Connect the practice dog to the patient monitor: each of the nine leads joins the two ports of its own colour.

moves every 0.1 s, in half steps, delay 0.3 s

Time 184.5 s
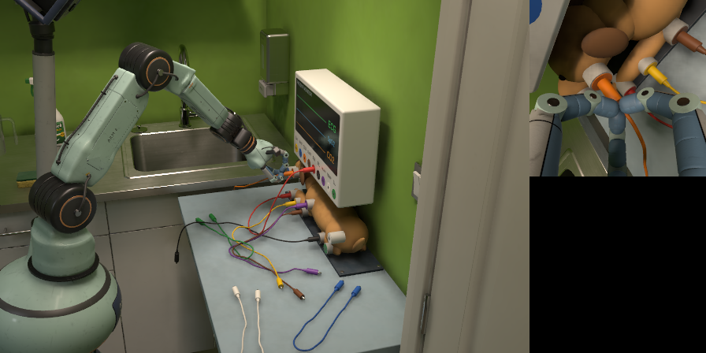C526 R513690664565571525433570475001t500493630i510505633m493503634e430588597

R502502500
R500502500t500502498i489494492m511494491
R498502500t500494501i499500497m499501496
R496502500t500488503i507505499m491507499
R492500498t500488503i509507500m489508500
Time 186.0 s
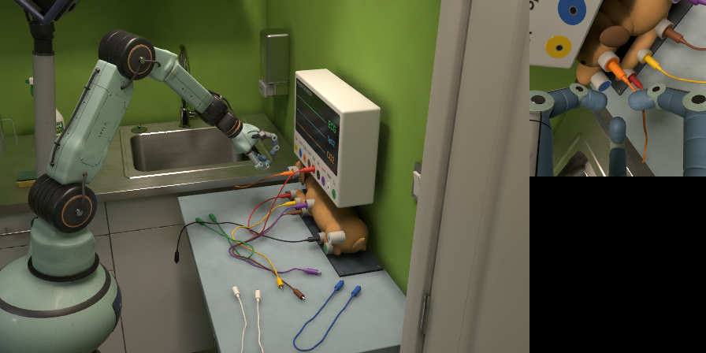C526 R502675662565572523431569479025t500480632i518510632m482510633e420579591

R473534539513554526500
R475536537513554528500
R475536537515554528500
R475534537515554526500
R475534537513554526500
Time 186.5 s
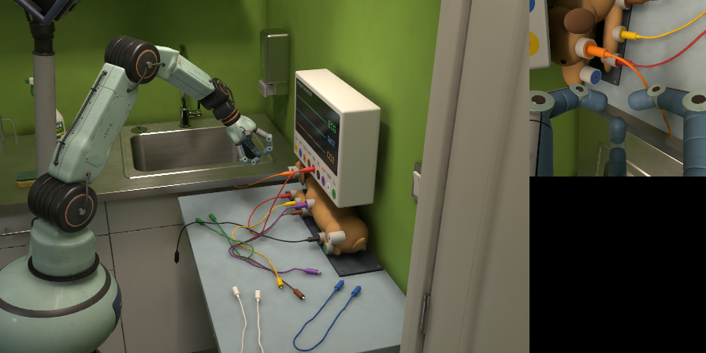C526 R495679670554584504417552520025t500480632i518510632m482510633e421584600

R477536537513554526500
R477536537513554526500
R477536535513554526500
R475538535515554526500
R477536533515550526500
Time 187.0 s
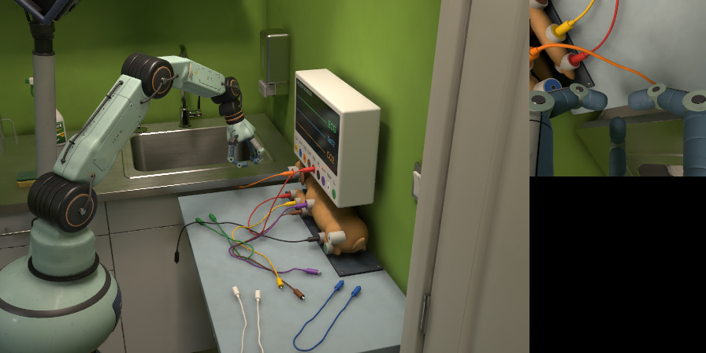C526 R488689680530595494430526567025t500480632i518510632m482510633e427598612

R479532532513546524500
R485526524510536518500
R492516514506524512500
R496508506
hold
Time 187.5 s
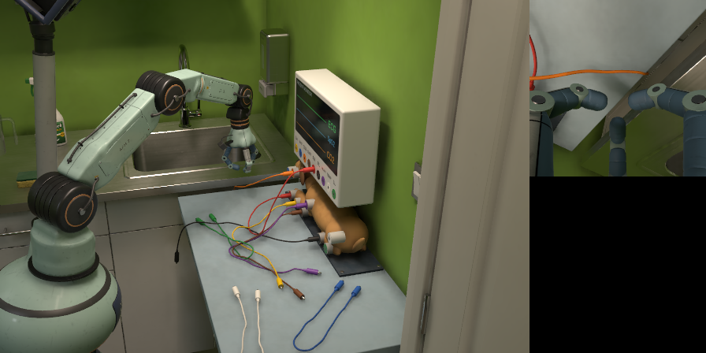C526 R481699689504600498466503594025t500480632i518510632m482510633e432611620

hold
hold
hold
hold
hold
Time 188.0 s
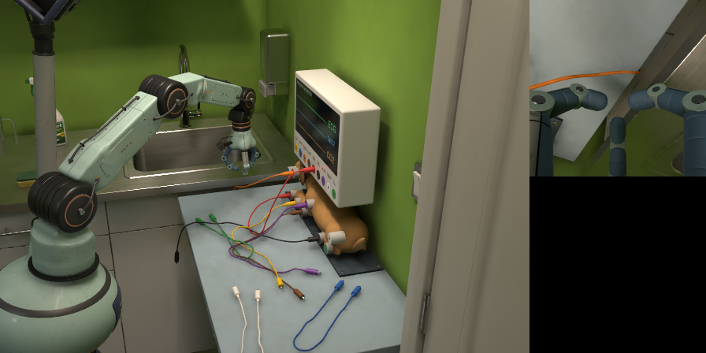C526 R480700691500600500473500596025t500480632i518510632m482510633e434614621

hold
hold
hold
hold
hold
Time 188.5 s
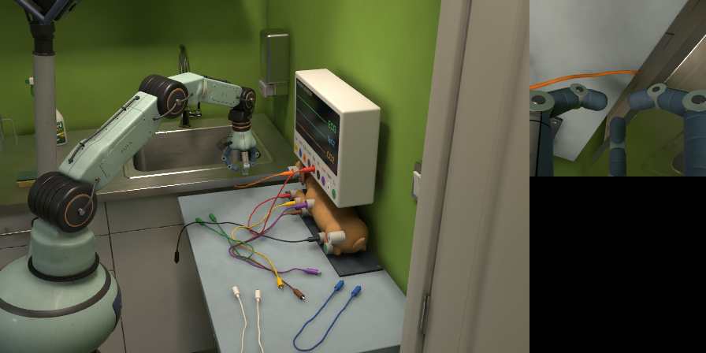C526 R480700691500600500473500596025t500480632i518510632m482510633e434614621

hold
hold
R498508498
R494520496
R490536492
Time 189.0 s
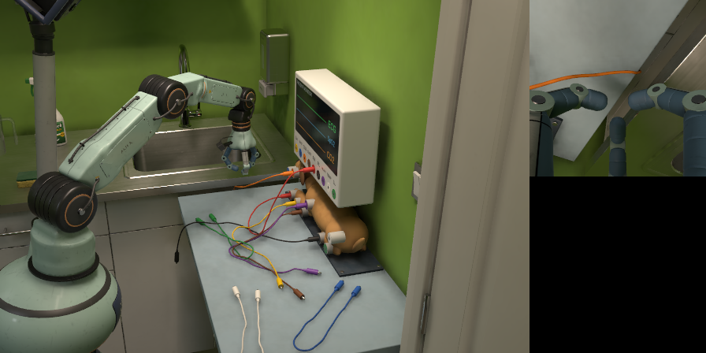C526 R480700691500600500473500596025t500480632i518510632m482510633e434614621

R488546490
R488548492500502500500
R490546494
R494538496
R498530498
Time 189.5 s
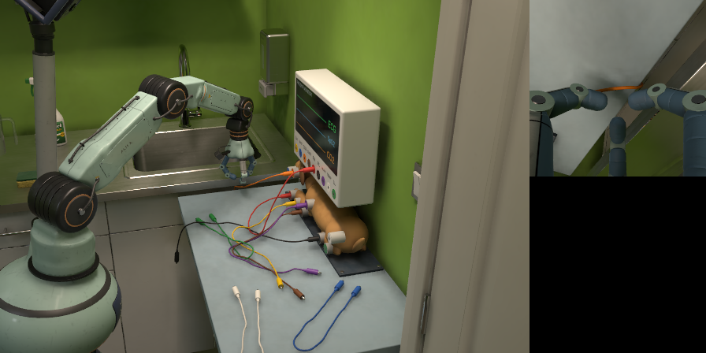C526 R478709689500600500473500596025t500480632i518510632m482510633e434614621

R500524500
R500520500t500505500i496498500m505497500
R500516500
R500508500i496498500
R500502500t500504500i496498500m505497499
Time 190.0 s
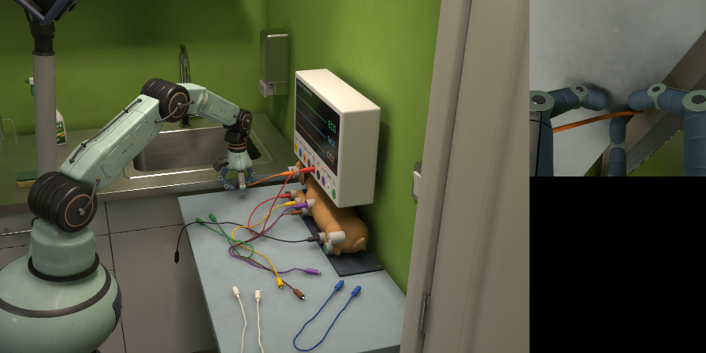C526 R476718688500600500474500596025t500480632i518510632m482510633e434617622

Rt500504500i496498500m505497500
Rt500504500i496498500
Rt500504500i496498500m504498500
Rt500504500i496498500m505497500
Rt500505500i496498500
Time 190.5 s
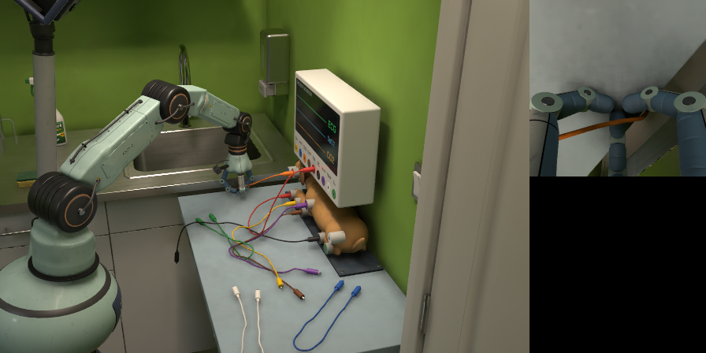C526 R476719688500600500474500596009t500487633i512507632m490506633e435618622

R500496500t500505500i496497500m504498500
R498490498i496497500
R492478498t500502498i497498498m504497497
R488466498t500504497i496497496m505496496
R488456496t500505497i494497496m507496495
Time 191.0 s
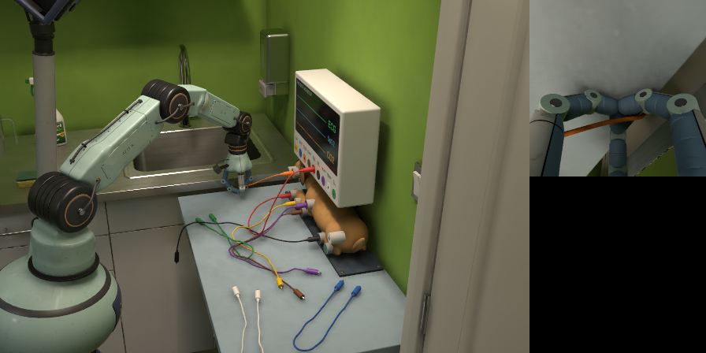C526 R476719688500600500474500596000t500493634i507504634m494504634e434618622

R488454494t500507496i492495494m509494493
R488452494t500508495i490494493m511494492
R490452496
R490452496
R490450494
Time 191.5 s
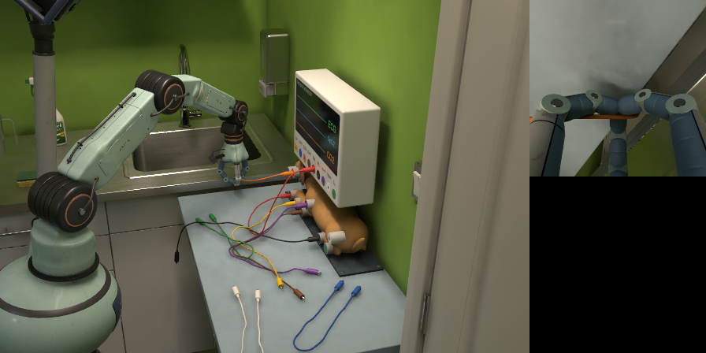C526 R473708687500600500474500596000t500493633i507504633m495504634e432611620

R490450494
R490452496
R492452496
R494452492
R498450490
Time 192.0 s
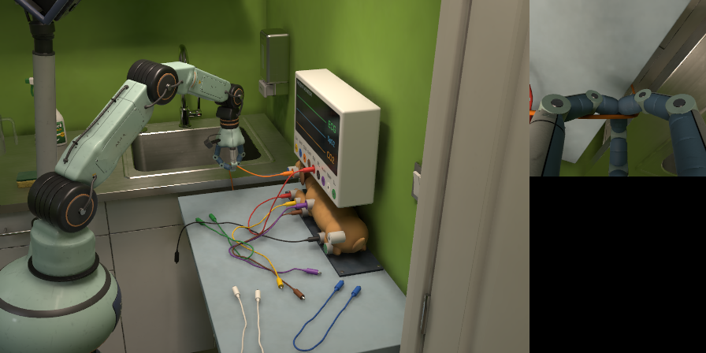C526 R471695686500600500473500596000t500493633i507504633m496504634e429603616

R500452488m509493492
R504452488
R504452488
R504450488
R504454488
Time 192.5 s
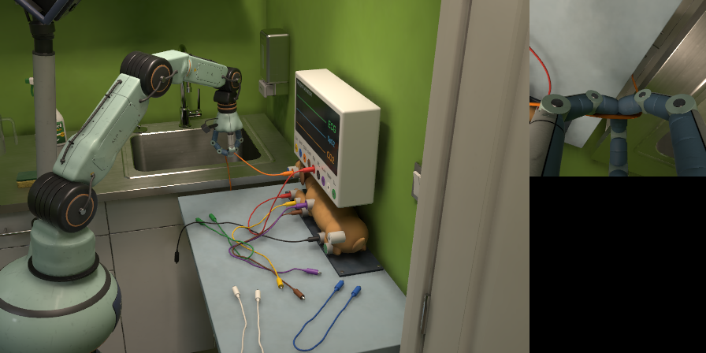C526 R470681683500600500473500596000t500493633i507504633m496504634e426596612

R506456482500500500500i490494492
R509458478
R513460474
R517464470
R519466468
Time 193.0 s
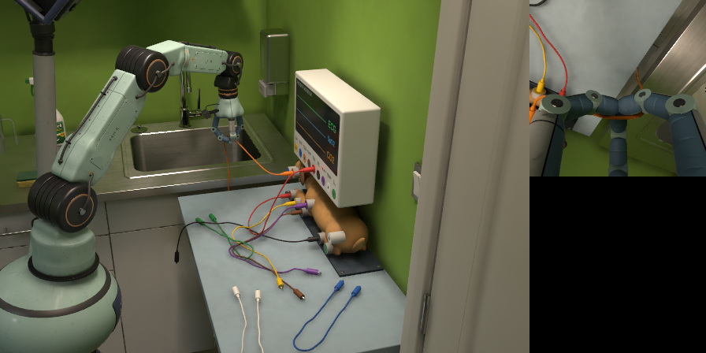C526 R471668679500600500473500596000t500493633i507504634m495504634e425592607

R519466468
R519468466
R519470466
R521478464
R523484461
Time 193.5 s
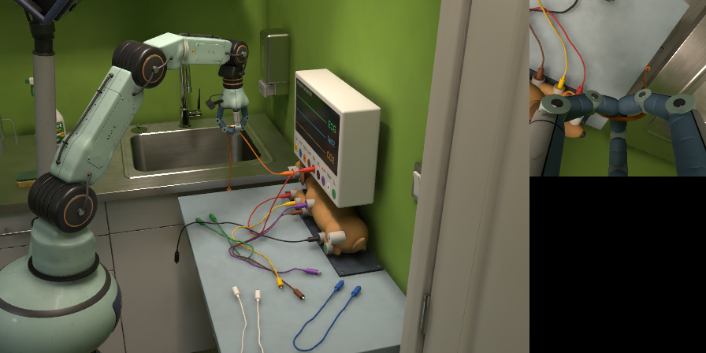C526 R476659671500600500473500596000t500493633i507504634m495503634e425587601

R523488459
R525490457
R525490459
R525490459
R523490461
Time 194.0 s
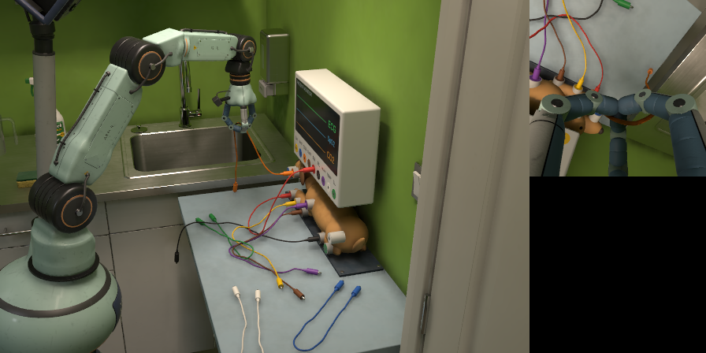C526 R482653660500600500473500596000t500493633i507504634m495503634e425584595

R521492462
R517494470
R510496482
R504498492
hold
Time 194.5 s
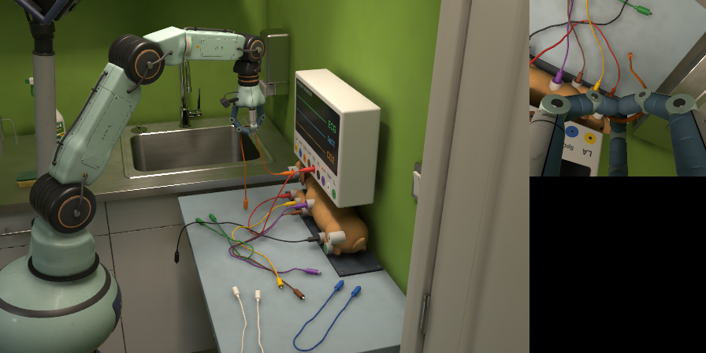C526 R489651650500600500473500596000t500493633i507504634m495503634e426581589

R500500500
hold
hold
R498498506
R496496516
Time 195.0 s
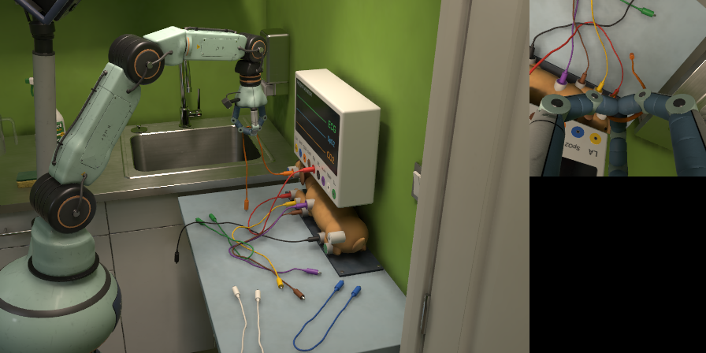C526 R490651648500600500473500596000t500493633i507504634m495503634e426581588

R493496528
R491494536
R489494544
R489494546
R489496546
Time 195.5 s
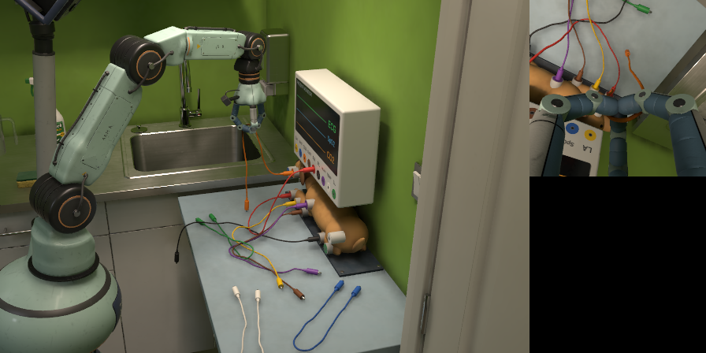C526 R489650652500600500473500596000t500493633i507504634m495503634e426582590

R491496548
R491500548
R493504546
R495510544502500498500
R497516540504500498500
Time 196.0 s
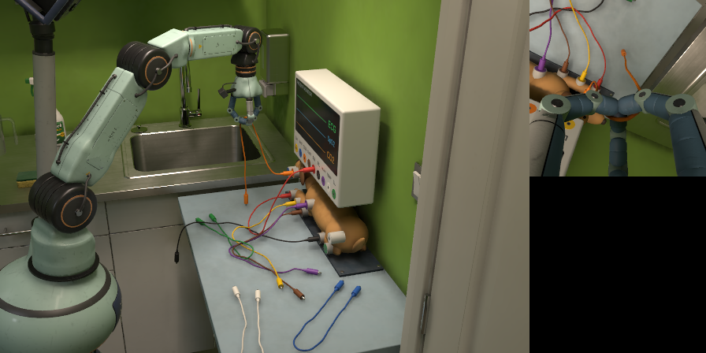C526 R486649665500600500473500596000t500493633i507504634m495503634e428587598

R501526532506500496500
R507532524506500494500
R516534520506500492500
R524534521508500492500
R528534521508500494500
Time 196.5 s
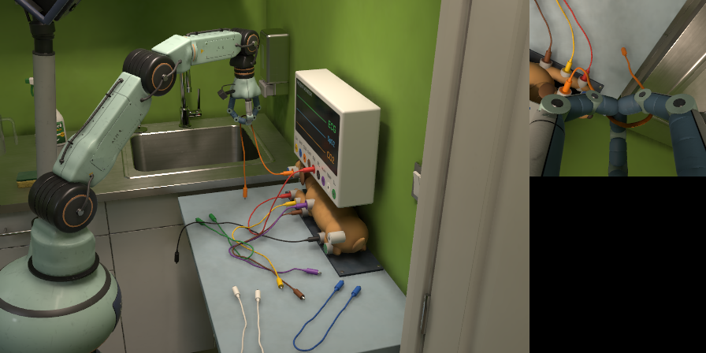C526 R485653675502600502473498596000t500493633i507504634m495503634e429593605

R530534519506500494500
R530532519506500494500
R528530519506500494500
R528534519506500494500
R526536517504500494500
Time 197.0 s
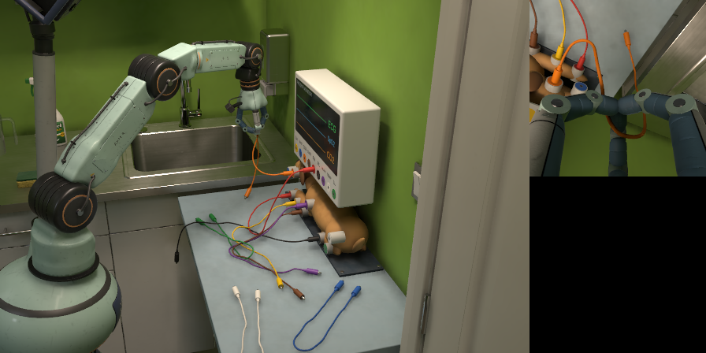C526 R492663681508599508473494596000t500493633i507504634m495503634e432597607

R518540514504500496500
R512542512
R508546510502500498500
R508546510502500496500
R506546510
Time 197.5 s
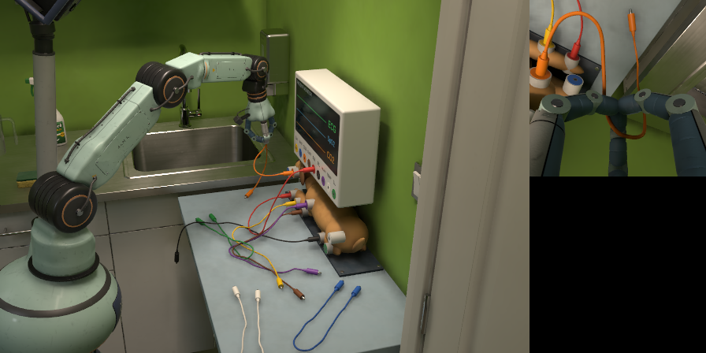C526 R498673686512598512473491596000t500493633i507504634m495503634e435603610

R506546510502500498500
R506544508
R506540508502500498500
R506530506
R502520504
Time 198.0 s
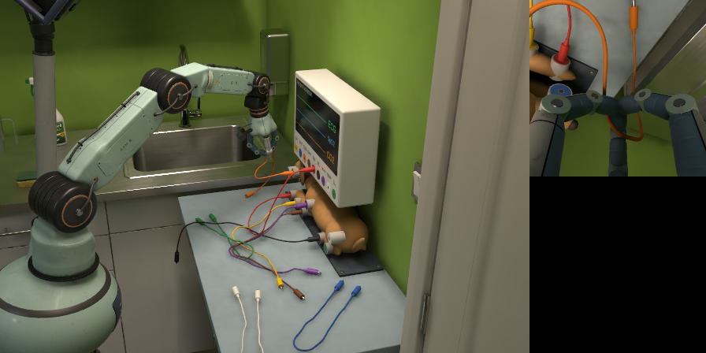C526 R500686689514598514473490596000t500493633i507504634m495503634e437608613

hold
R500502500
hold
hold
hold
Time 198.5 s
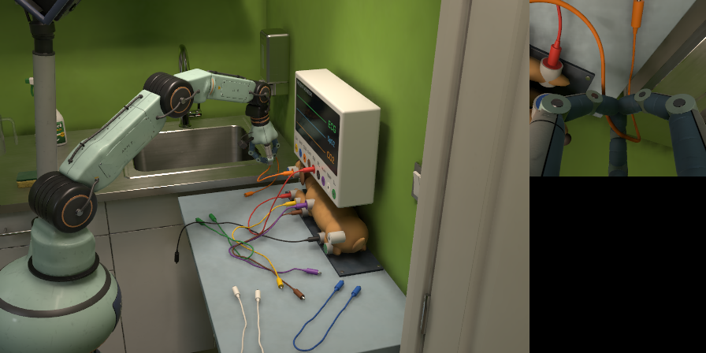C526 R501691690515598515473490596000t500493633i507504634m495503634e438611614

R496492498
R492482494498500502500
R488470488498500504500
R484460484496500504500
R480452480494500504500
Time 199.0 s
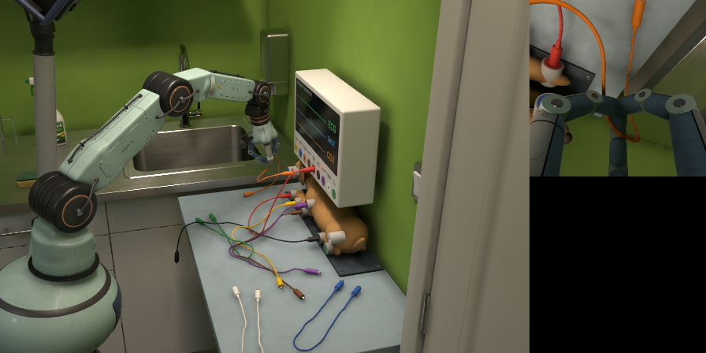C526 R500690689515598514473490596000t500493633i507504634m495503634e438610614

R478452479494500506500
R479450477496500506500
R481450478496500506500
R478450479494500506500
R478452479494500506500
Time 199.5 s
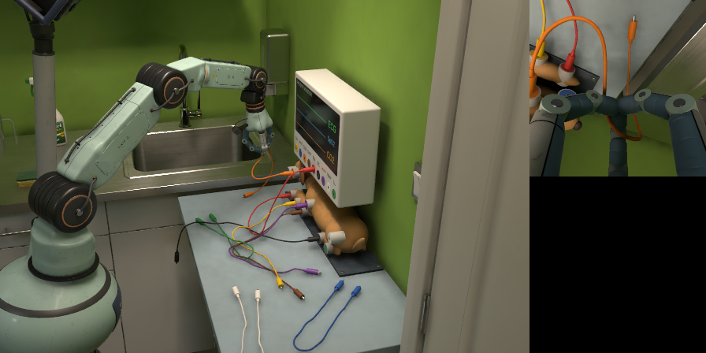C526 R496679684511599510473493596000t500493633i507504634m495503634e435604611

R481456478496500506500
R481460478496500504500
R481464476494500504500
R481468476494500504500
R481470476496500504500
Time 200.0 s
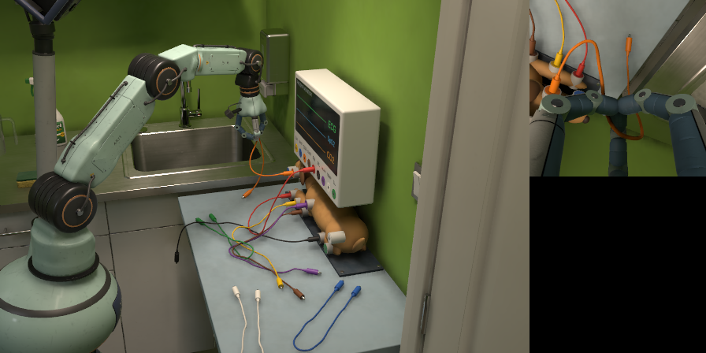C526 R490666678506600506473495596000t500493633i507504634m495503634e432597607

R481468476496500506500
R483468476496500506500
R483474476496500504500
R483480476
R485486476498500502500
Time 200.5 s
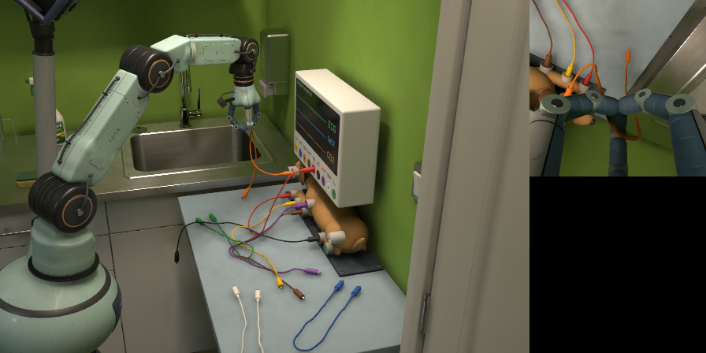C526 R484656671502600502473498596000t500493633i507504634m495503634e428591602

R487494474
R487502476
R487502476
R489502476
R489504476
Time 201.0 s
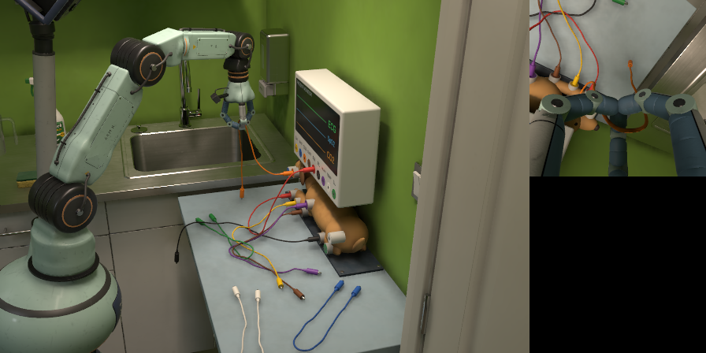C526 R480653664500600500473500596000t500493633i507504634m495503634e425585597

R487506478
R486508482
R488512486
R488518486
R488522486
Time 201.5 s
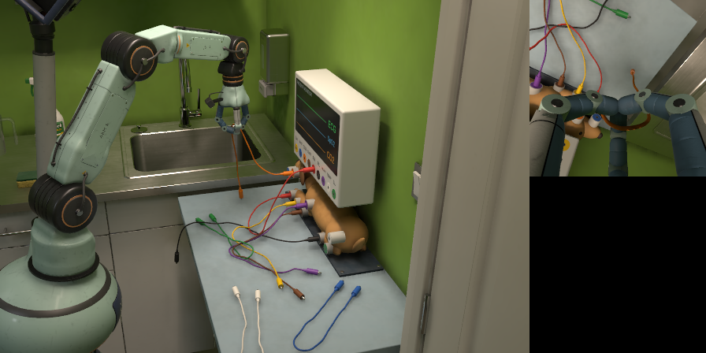C526 R477654658500600500474500596000t500493633i507504634m495503634e421580591

R494526480
R501528472
R505530464
R507532456
R509534454
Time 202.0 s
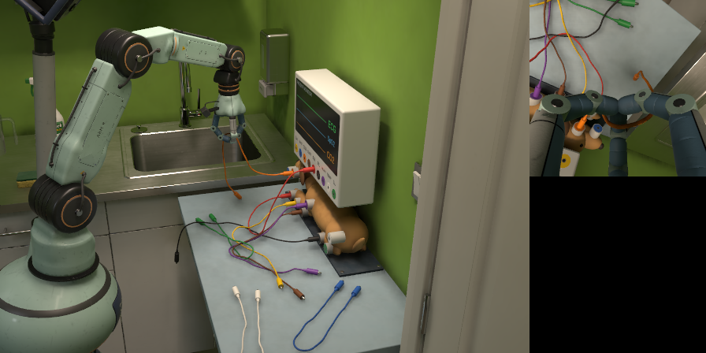C526 R474660653500600500474500596000t500493633i507504634m495503634e419577588

R509534454
R509534454
R509536454
R509540458
R509542464
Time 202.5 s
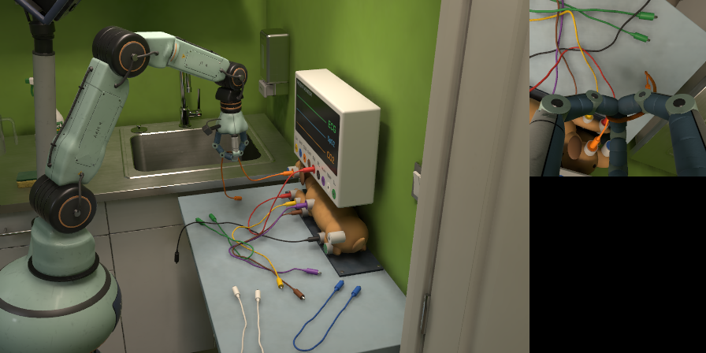C526 R477669641500600500474500596000t500493633i507504634m495503634e419575583

R509546468
R509548472
R509550474
R511552474
R511550474
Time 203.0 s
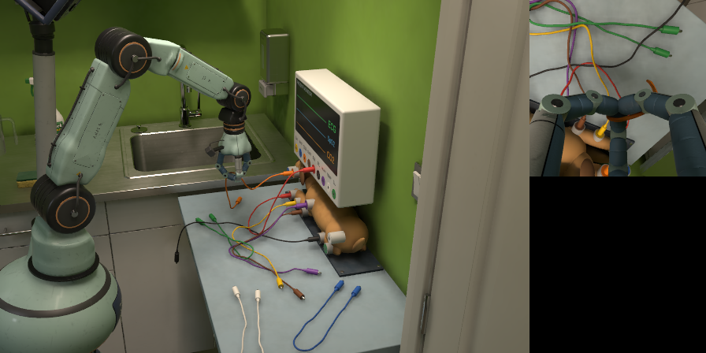C526 R479681631500600500474500596000t500493633i507504634m495503634e421575580

R509550476
R506548482
R506544490500500500500
R504546500
R502544506
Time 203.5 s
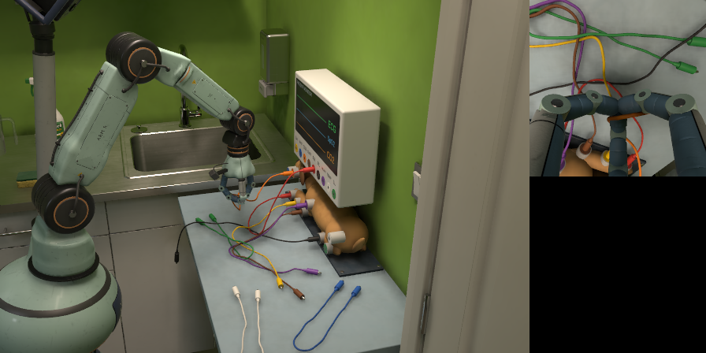C526 R482695624500600500474500596000t500493633i507504634m495503634e426578581

R502542508
R502538508
R502528506
R500518504
R500508502
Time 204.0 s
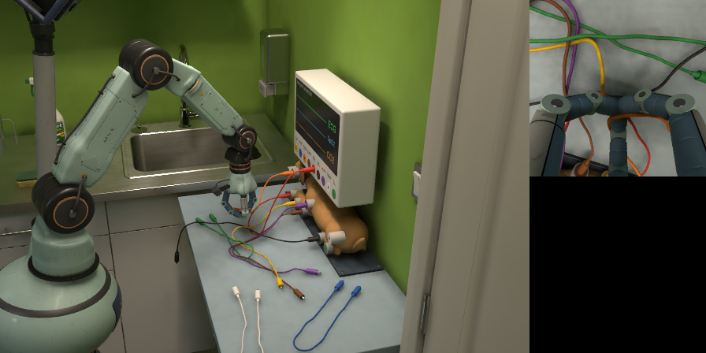C526 R483707625500600500474500596000t500493633i507504634m495504634e432583585

hold
hold
R498502496
R496504492
R496504488
R494506484
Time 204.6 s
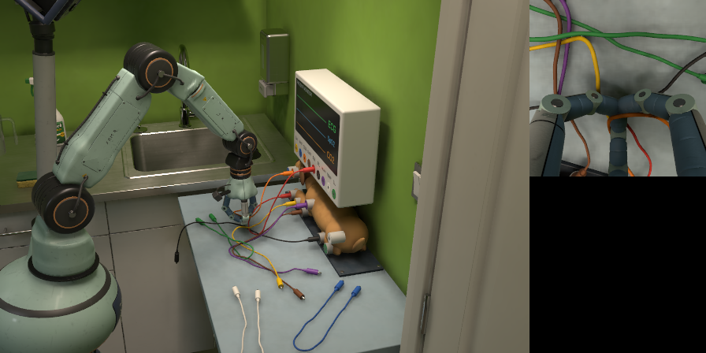C526 R483710625500600500474500596000t500493633i507504634m495504634e434586587

R492508480
R491508476
R491508476
R491508478
R492508480
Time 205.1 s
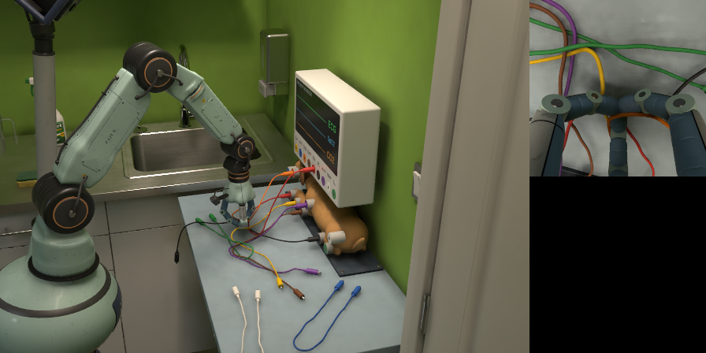C526 R482712622500600500474500596000t500493633i507504634m495504634e434585586

R492508480
R494506484
R496504490
hold
hold
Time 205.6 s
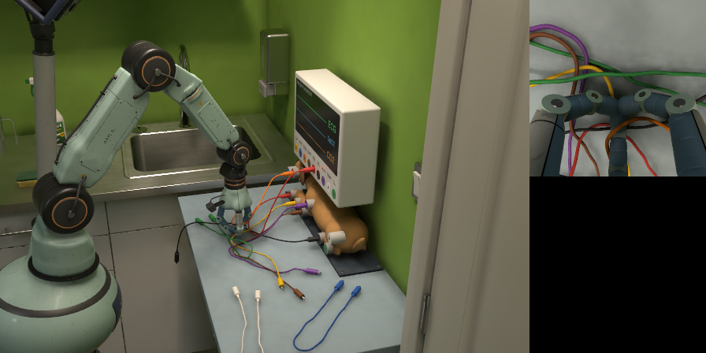C526 R479714616500600500474500596000t500493633i507504634m495504634e434584583

hold
R500500496
R498500492
R498498486
R496498484t500507495i490495493m509494492
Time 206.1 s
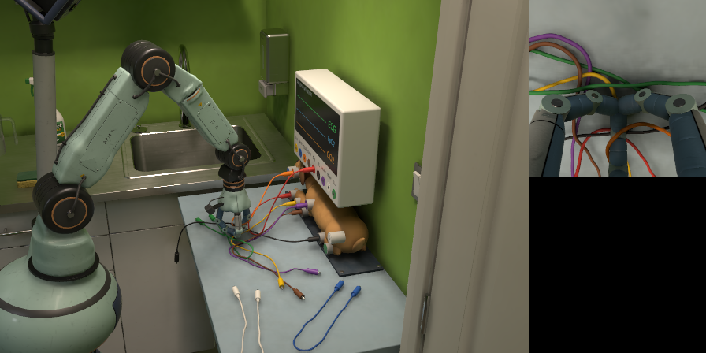C526 R479714614500600500474500596000t500493633i507504634m495504634e434584583

R496498486t500498502i499500500m500499500
R498498490t500477511i518511510m480511510
R500498494t500463513i533519513m465519512
Rt500466509i531518511m464520510
R500500498t500479503i520511504
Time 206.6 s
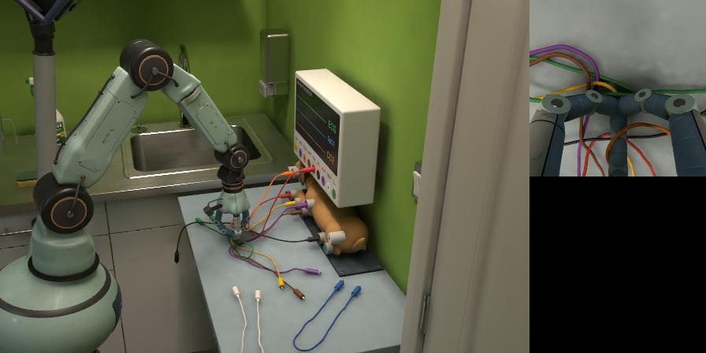C526 R478714611500600500474500596000t500493634i507504634m495504634e433583581

Rt500489499m490506500
Rt500493498
R500498498t500495498
Rt500499500m501500500
Rt500502501
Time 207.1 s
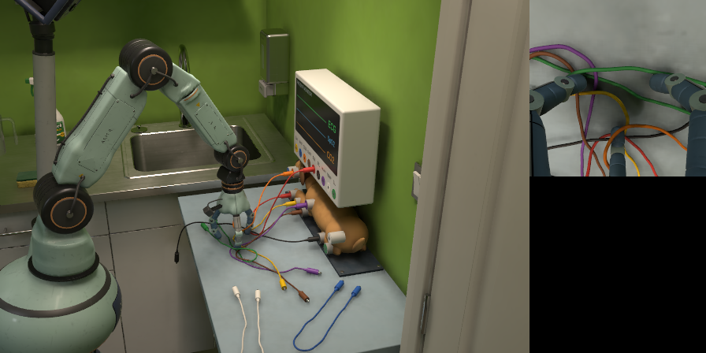C526 R478714610500600500474500596079t500453647i540523647m457524647e433582581

hold
R500498498
hold
hold
hold
